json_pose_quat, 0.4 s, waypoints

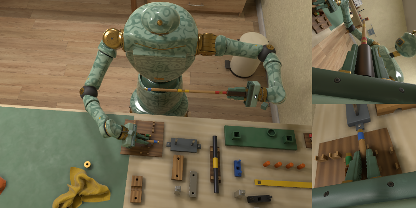R 600 -39 44, 1 81 -59, 100 -1 0, 11. L 421 337 259, 1 -100 -1, -60 -1 80, 25. Base. Camera 1042 39 1295, -46 -3 -89, -7 100 0
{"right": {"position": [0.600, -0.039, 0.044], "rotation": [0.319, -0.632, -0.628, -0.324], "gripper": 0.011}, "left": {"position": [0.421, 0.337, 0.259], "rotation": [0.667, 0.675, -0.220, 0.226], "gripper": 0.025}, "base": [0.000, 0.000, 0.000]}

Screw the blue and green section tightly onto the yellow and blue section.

{"right": {"position": [0.525, -0.130, 0.134], "rotation": [0.326, -0.622, -0.634, -0.325], "gripper": 0.000}, "left": {"position": [0.420, 0.336, 0.259], "rotation": [0.668, 0.673, -0.220, 0.227], "gripper": 0.000}}
